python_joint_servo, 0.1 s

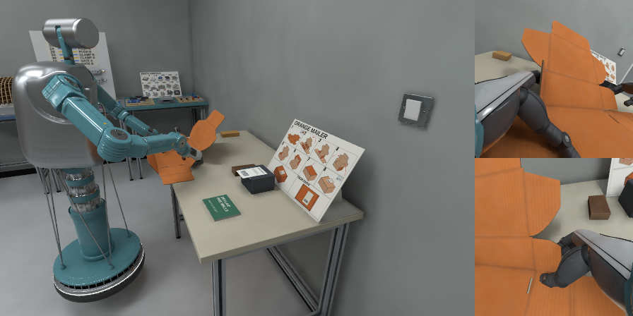R joints 51 49 -66 92 68 -37 67, 530 -160 827, -12 73 -68, 93 -15 -32, 45, tips 15 17 124, 21 77 125, 4 77 126. L joints 34 40 -67 84 51 13 61, 506 88 798, 16 -90 -40, -98 -9 -17, 96, tips 15 37 106, 21 -130 107, 4 -130 108. Torso joints 300. Base. Camera 309 -1383 1366, 33 86 -40, 93 -36 1
right.servo_j([0.898, 0.852, -1.148, 1.612, 1.180, -0.643, 1.172])
right.gripper.move(0.045)
right.move_thumb(0.015, 0.017, 0.124)
right.move_index(0.021, 0.077, 0.125)
right.move_middle(0.004, 0.077, 0.126)
left.servo_j([0.594, 0.703, -1.171, 1.466, 0.889, 0.228, 1.073])
left.gripper.move(0.096)
left.move_thumb(0.015, 0.037, 0.106)
left.move_index(0.021, -0.130, 0.107)
left.move_middle(0.004, -0.130, 0.108)
torso.move(0.300)
base.move(0.000, 0.000, 0.000)

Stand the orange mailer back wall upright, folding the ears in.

right.servo_j([0.882, 0.882, -1.160, 1.631, 1.221, -0.567, 1.076])
right.move_thumb(0.016, 0.017, 0.124)
right.move_index(0.021, 0.076, 0.125)
left.servo_j([0.591, 0.689, -1.181, 1.431, 0.868, 0.271, 1.060])
left.move_thumb(0.000, 0.032, 0.108)
left.move_index(0.022, -0.130, 0.107)
